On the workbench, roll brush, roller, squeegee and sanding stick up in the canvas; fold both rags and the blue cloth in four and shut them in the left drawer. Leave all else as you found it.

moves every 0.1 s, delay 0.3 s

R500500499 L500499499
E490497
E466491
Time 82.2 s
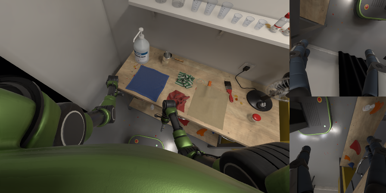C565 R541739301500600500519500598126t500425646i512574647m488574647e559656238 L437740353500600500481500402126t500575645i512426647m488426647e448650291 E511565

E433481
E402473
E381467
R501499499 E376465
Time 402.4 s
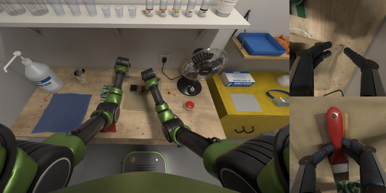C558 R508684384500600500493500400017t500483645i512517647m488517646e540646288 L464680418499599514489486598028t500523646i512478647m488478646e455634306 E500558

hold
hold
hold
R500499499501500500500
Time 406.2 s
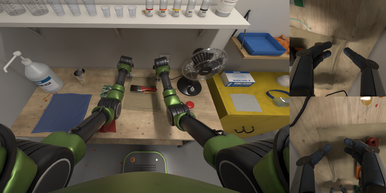C558 R529680409500600502494502400028t500477645i512522647m488522647e545635305 L470683418501600506493494600028t500523646i512478647m488478646e458630311 E500558

R503511506 L502505499497500500500
R501509502 L501503499
R500505500
R500502499
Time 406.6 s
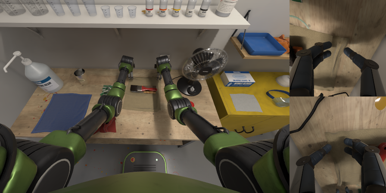C558 R533684415500600500494500400028t500477645i512522647m488522647e546629311 L472686418501600502495498600028t500523646i512478647m488478646e459627313 E500558

hold
hold
hold
hold
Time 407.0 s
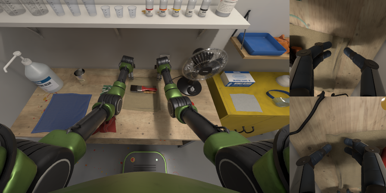C558 R533687416500600500495500400028t500477645i512522647m488522647e546628312 L472687418501600501495499600028t500523646i512478647m488478646e459625314 E500558

L499499498
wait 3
R500503499 L500504498
R500507500 L500508498499500501500
R500510500499501499500 L500511497499501501500
R500509500 L500510498
R500506500
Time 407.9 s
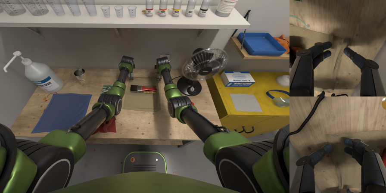C558 R533688416500600500495500400028t500477645i512522647m488522647e546628312 L472688418501600500495500600028t500523646i512478647m488478646e459625314 E500558

L500502498
hold
R500499498 L500499498
hold
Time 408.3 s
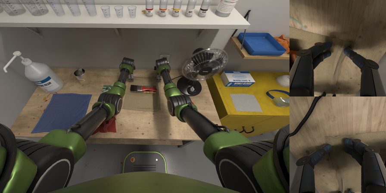C558 R533691416500600499494499400028t500477645i512522647m488522647e546626313 L472691418500600499496501600028t500523646i512478647m488478646e459625315 E500558

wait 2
R500500499 L500500499
R500501499501499501500 L500501499
R500502499 L500501499
R500502499 L500501498t500501500
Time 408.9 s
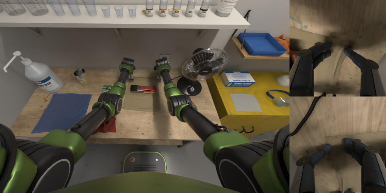C558 R533691416500600499494499400028t500477645i512522647m488522647e546626314 L472691418500600500496500600028t500523646i512478647m488478646e459625315 E500558

Rt500499500 L500502498
hold
Rm500500499
hold
